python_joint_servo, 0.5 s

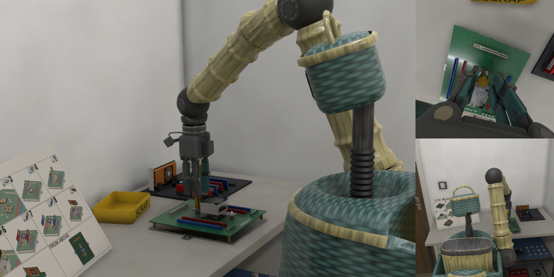R joints 164 -7 -14 113 13 -54 154, 632 -300 101, 0 0 -100, 11 -99 0, 31. Torso joints 405. Base. Camera -400 1156 642, 55 -81 -22, -83 -56 -3
arm.servo_j([2.861, -0.116, -0.250, 1.974, 0.221, -0.936, 2.690])
arm.gripper.move(0.031)
torso.move(0.405)
base.move(0.000, 0.000, 0.000)

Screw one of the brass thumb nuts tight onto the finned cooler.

arm.servo_j([2.868, -0.081, -0.226, 1.972, 0.172, -0.931, 2.472])
arm.gripper.move(0.018)
